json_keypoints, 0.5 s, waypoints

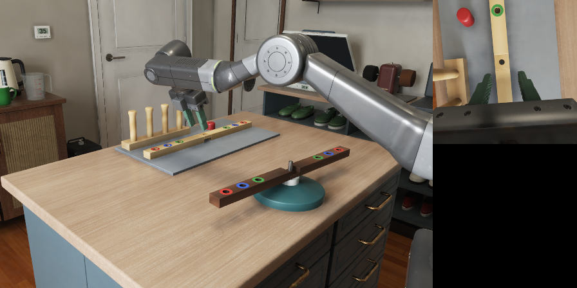R 785 -223 70, -10 -39 -91, -97 24 1, 44. Base. Camera 205 718 397, 45 -83 -33, -87 -49 3
{"arm": {"points": [797.4, -176.4, 179.7, 816.3, -231.2, 69.9, 753.9, -215.7, 70.2]}, "base": [0.0, 0.0, 0.000]}

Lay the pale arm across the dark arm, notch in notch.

{"arm": {"points": [799.7, -177.4, 135.8, 819.6, -232.4, 26.2, 757.2, -217.0, 26.0]}}
